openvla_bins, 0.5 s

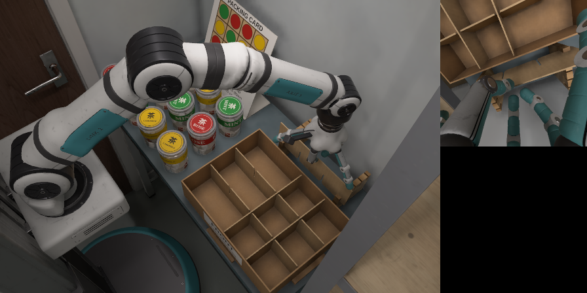R 259 22 1086, 2 51 86, 62 -68 39, 17, tips 0 -12 146, 110 -36 130, 11 15 147, -11 15 147, -111 -36 129. Base. Camera 1155, -2 -52 -85

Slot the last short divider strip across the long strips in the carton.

128 118 140 128 153 166 26 128 128 128 128 128 128 128 128 128 128 128 128 128 128 128 128 128 128
